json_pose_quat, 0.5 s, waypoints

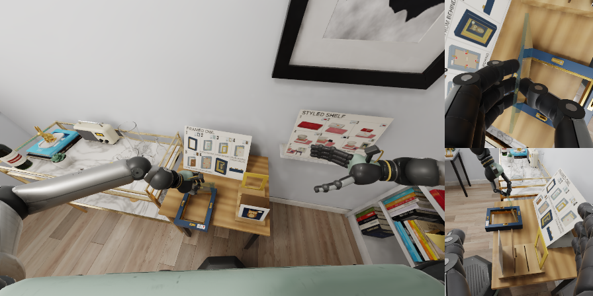R 398 -326 429, 30 89 -34, 95 -30 7, 126, tips 0 -75 145, 23 74 147, 0 74 147, -23 74 147. L 474 102 202, 35 -40 -85, -93 -8 -35, 0, tips 0 8 144, 23 -8 147, 0 -7 147, -23 -7 146. Base. Camera 131 -3 843, 66 -2 -75, -3 -100 0
{"right": {"position": [0.398, -0.326, 0.429], "rotation": [0.316, -0.649, -0.500, -0.478], "gripper": 0.126, "thumb": [0.000, -0.075, 0.145], "index": [0.023, 0.074, 0.147], "middle": [0.000, 0.074, 0.147], "ring": [-0.023, 0.074, 0.147]}, "left": {"position": [0.474, 0.102, 0.202], "rotation": [0.017, 0.679, -0.680, 0.276], "gripper": 0.000, "thumb": [0.000, 0.008, 0.144], "index": [0.023, -0.008, 0.147], "middle": [0.000, -0.007, 0.147], "ring": [-0.023, -0.007, 0.146]}, "base": [0.000, 0.000, 0.000]}

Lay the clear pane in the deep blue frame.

{"right": {"position": [0.398, -0.327, 0.429]}, "left": {"position": [0.480, 0.127, 0.196], "rotation": [0.018, 0.680, -0.679, 0.276], "thumb": [0.000, -0.014, 0.132], "index": [0.023, 0.006, 0.140], "middle": [0.000, 0.009, 0.139], "ring": [-0.023, 0.006, 0.140]}}
